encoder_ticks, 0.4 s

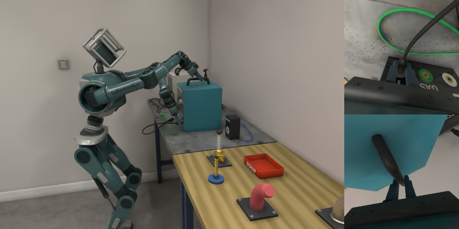R joints 106 4 -82 62 73 -67 60, 641 73 1191, 66 31 -68, -15 95 29, 16. L joints 106 4 -114 91 83 -70 97, 493 -25 935, 38 7 -92, -14 99 1, 20. Torso joints 381. Base. Camera 501 -1585 1487, -3 95 -30, 100 2 -3
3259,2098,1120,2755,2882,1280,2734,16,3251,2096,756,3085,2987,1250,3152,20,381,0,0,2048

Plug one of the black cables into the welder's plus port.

3256,2098,1119,2757,2897,1262,2726,0,3249,2098,751,3068,2967,1259,3144,0,380,0,0,2048
